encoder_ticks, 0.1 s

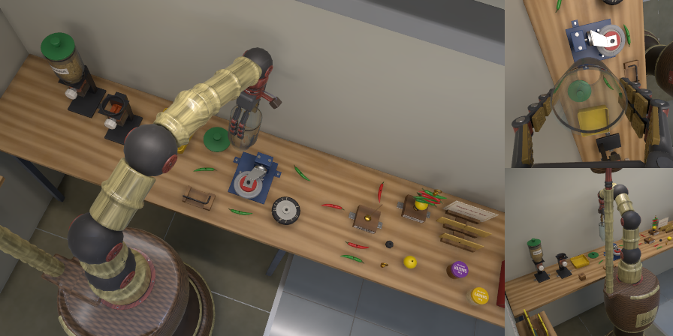R joints 12 6 45 63 0 72 -97, 613 -127 298, -11 1 -99, -99 9 11, 98. Torso joints 266. Base. Camera -45 -354 1604, 37 10 -92, 41 -91 6
2187,2119,2559,2761,2043,2867,948,98,266,0,0,2048

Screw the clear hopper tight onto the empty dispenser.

2135,2087,2562,2792,2051,2870,860,92,266,0,0,2048
